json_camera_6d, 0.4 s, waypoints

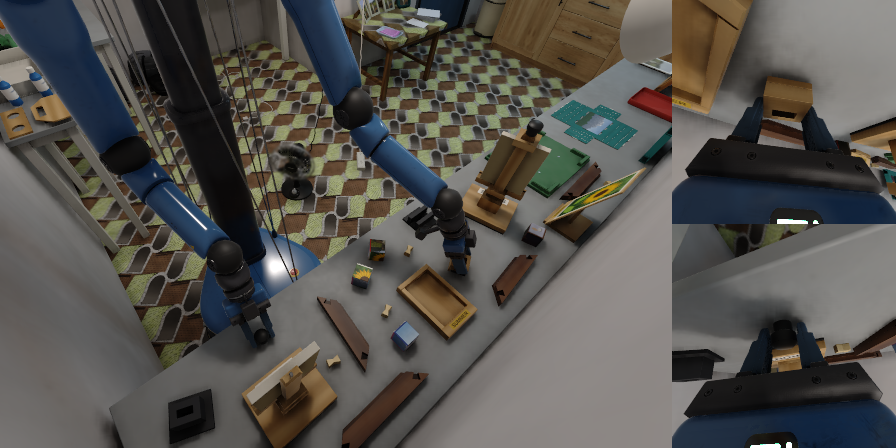R -181 272 817, 28 89 35, 84 -40 36, 36. L 359 104 949, 41 69 60, 38 -73 57, 54. Base. Camera 1639, 3 -61 -79
{"right": {"position": [-0.181, 0.272, 0.817], "rotation": [-0.458, -0.193, 0.868, 0.843, -0.404, 0.355], "gripper": 0.036}, "left": {"position": [0.359, 0.104, 0.949], "rotation": [-0.829, 0.007, 0.559, 0.379, -0.728, 0.571], "gripper": 0.054}, "base": [0.000, 0.000, 0.000]}

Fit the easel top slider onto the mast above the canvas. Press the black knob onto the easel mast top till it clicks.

{"right": {"position": [-0.183, 0.271, 0.817], "rotation": [-0.457, -0.193, 0.868, 0.843, -0.404, 0.355], "gripper": 0.000}, "left": {"position": [0.358, 0.104, 0.949], "rotation": [-0.829, 0.008, 0.559, 0.379, -0.727, 0.573], "gripper": 0.044}, "base": [0.000, 0.000, 0.000]}
